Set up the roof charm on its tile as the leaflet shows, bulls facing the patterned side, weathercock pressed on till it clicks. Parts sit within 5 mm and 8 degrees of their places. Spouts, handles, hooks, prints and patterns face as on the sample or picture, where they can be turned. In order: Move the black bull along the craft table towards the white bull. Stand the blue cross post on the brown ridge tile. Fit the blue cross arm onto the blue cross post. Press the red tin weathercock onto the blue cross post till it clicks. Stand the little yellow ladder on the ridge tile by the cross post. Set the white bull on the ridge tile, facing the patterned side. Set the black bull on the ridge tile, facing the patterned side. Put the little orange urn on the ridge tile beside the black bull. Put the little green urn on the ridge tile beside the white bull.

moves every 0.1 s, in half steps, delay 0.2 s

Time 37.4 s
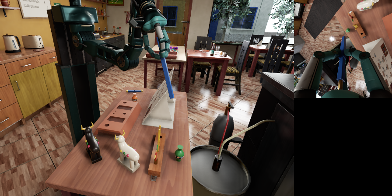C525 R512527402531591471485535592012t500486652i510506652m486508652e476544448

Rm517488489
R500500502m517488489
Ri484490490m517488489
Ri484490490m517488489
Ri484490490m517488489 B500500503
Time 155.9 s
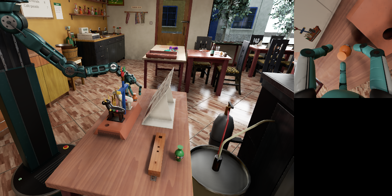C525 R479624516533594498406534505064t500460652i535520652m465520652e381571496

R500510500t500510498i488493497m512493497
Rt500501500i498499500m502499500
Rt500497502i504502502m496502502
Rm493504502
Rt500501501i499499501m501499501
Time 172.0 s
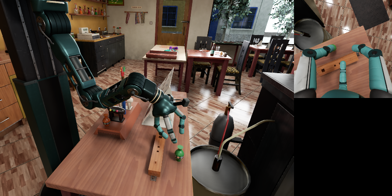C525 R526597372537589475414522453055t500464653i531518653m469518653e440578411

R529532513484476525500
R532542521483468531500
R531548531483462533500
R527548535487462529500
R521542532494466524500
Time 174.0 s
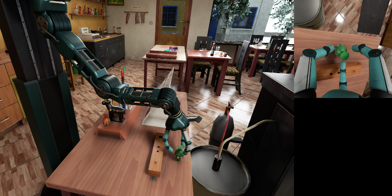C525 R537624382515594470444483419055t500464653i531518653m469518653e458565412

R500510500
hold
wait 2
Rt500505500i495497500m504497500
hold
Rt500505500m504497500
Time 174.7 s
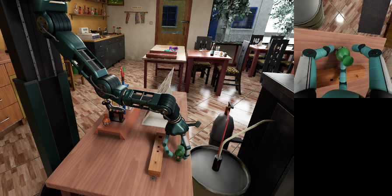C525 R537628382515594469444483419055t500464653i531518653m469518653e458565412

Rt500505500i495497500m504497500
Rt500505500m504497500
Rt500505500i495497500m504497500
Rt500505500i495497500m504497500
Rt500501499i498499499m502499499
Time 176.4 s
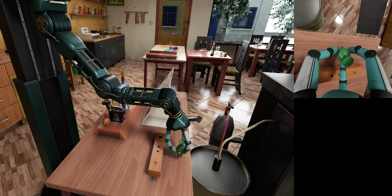C525 R540618384516593466442481421035t500475652i522513652m477513652e459565414

R526420573512510519500
R519426580518502520500
R519430584519494516500
R522434586517490510500
R524438591516488505500
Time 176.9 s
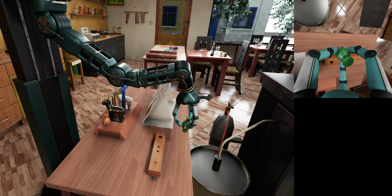C525 R546598403501597475442480421035t500475652i522513652m477513652e472550420

R524440593512488501500
R522442592510486499500
R520444594510486497500
R515448596508486497500
R513448598509484495500
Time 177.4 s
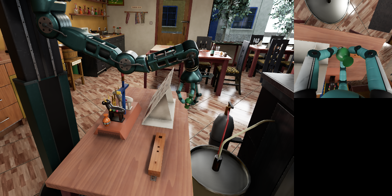C525 R552583428502599486452488413035t500475652i522513652m477513652e479540428

R511450597507484495500
R507452599507484495500
R503454601507482495500
R501454602507482493500
R495456602505484492500
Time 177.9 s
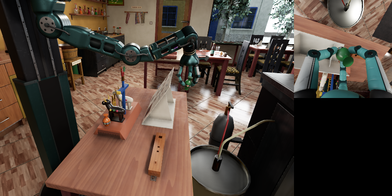C525 R555570455508599492465496406035t500475652i522513652m477513652e482534440

R491458604505484492500
R487462603505484492500
R483464603505484490500
R477464602505482490500
R471466602505482490500
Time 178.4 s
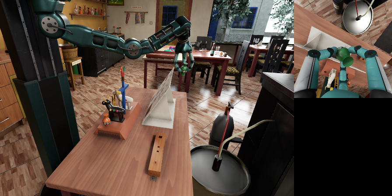C525 R553560480515599498478501402035t500475652i522513652m477513652e482531451

R467468601505484490500
R463474601505484490500
R457476599503484490500
R451480596503484490500
R443484593503486490500
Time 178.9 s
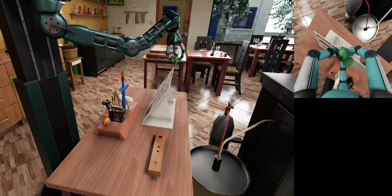C525 R545552508524597505494506400035t500475652i522513652m477513652e478531466

R437488593503486488500
R430494588501486488500
R426500582501488488500
R419512573501490490500
R412522562501492490500
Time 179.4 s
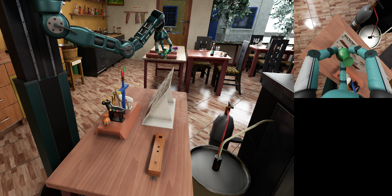C525 R527549535534593510509508401035t500475652i522513652m477513652e467538482

R408536544499496490500
R405548528497500492500
R411560506497504494500
R417570484496508496500
R427576465494512499500
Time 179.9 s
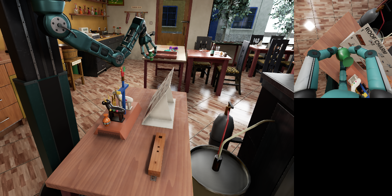C525 R505557546541590511513506401035t500475652i522513652m477513652e453551489

R436576454494512501500
R443576445494514503500
R447574439493514505500
R452572433491514505500
R454570428491516507500
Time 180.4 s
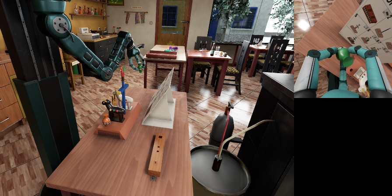C525 R486580533542591501501501400035t500475652i522513652m477513652e433574478

R457568424491518507500
R457566422491516507500
R457562422491516509500
R457558418491518509500
R457554420491516509500
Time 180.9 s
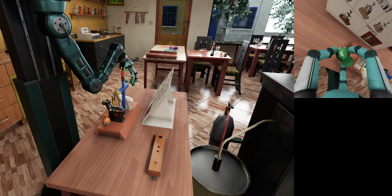C525 R475596514536593490488494401035t500475652i522513652m477513652e423584465

R459550424493516509500
R469546439495512508500
R482544456495508506500
R492536477
R499528490m512492495
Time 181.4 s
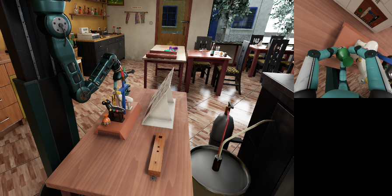C525 R464611494526594480475486404035t500475652i522513652m477513652e409591447

Rm512492495
R500504500m511492495
Rm511492495
Rm511492495
Rm511492495
R502498500498500500500m511492495
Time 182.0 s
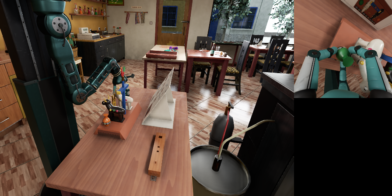C525 R464615493526594479475486404035t500475652i522513652m477513652e408591445

Rm511492495
R502500502498500502500m511492495
R500502502m511492495
R500502500m511492495
R500504500m511492495
R500506500m511492495
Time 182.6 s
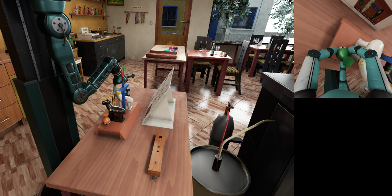C525 R465615493525594478475484405035t500475652i522513652m477513652e409591446

R500506500m511492495
R500508500m511492495
R500510500m511492495
R502510502m511492495
R502506502500500500500m511492495
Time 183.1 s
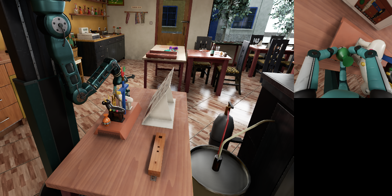C525 R464617493525594477475484405035t500475652i522513652m477513652e408591445

R500502500m511492495
Rm511492495
Rm511492495
Rm511492495
Rt500507498i491495497m509494497
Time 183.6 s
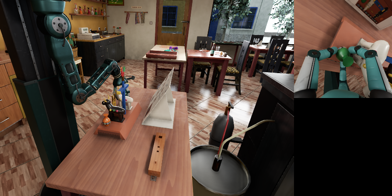C525 R464618493525594477475484405035t500475652i522513652m477513652e408591445

Rt500502499i497498499m503498499
Rt500499500i501500500m499500500
Rt500499500
Rt500498500i501501500m499501500
Rt500498500i502501500m498501500
Rt500494500i505503500m495503500
Rt500489500i510506500m490506500
R500502500t500485500i513508500m487508500
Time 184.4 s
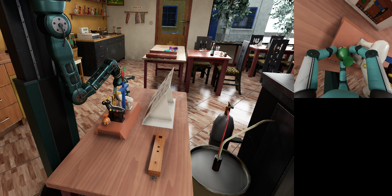C525 R465618493525594477475484405041t500472652i525514652m474515652e408591445

Rt500483500i515509500m485509500
Rt500485500i513508500m488507500
hold
hold
hold
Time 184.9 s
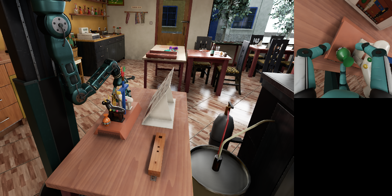C525 R465618493525594477475484405084t500449652i543525653m456525653e408591445

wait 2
R500498500
R500490500
R500476500
R500456500
R498442504
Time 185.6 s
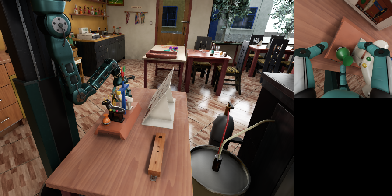C525 R464617493525594477475484405089t500447652i546526653m454526653e408591445

R482442520506492499500
R463454537512484497500
R445468549516478495500
R435480556520476496500
R429484556522474496500
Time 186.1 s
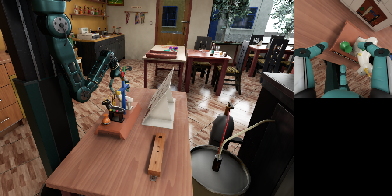C525 R459604499528595485482490402089t500447652i546526653m454526653e411590450

R425482549522474498500
R428480542522474500500
R435482534520478500500
R452486524514484501500
R471492513508490501500
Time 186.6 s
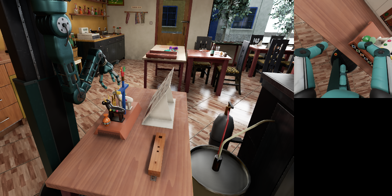C525 R440599513531594511506510401089t500447652i546526653m454526653e405591445

R488496505
R496500502502498500500
hold
hold
hold
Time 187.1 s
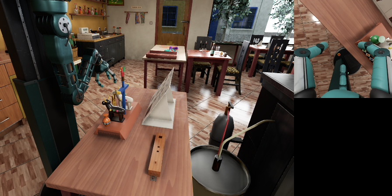C525 R435597515530593519512516402089t500447652i546526653m454526653e403592443

hold
hold
hold
hold
hold
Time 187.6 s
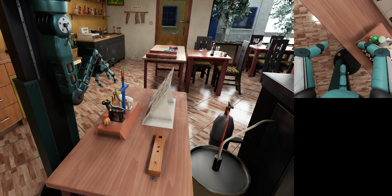C525 R435597515530593519512516402089t500447652i546526653m454526653e403592443

hold
hold
hold
hold
hold
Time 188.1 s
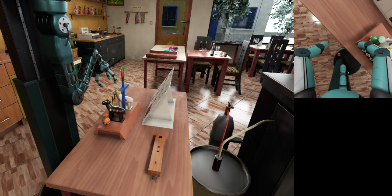C525 R435597515530593519512516402089t500447652i546526653m454526653e403592443

done
